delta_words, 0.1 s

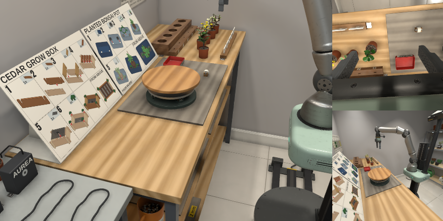R 243 348 1399, 0 100 0, -33 0 -95, 110. Base. Camera 636, -1 53 84, 100 2 0

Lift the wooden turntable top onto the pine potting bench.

R left 1 down 1 near 3 tipaway 0
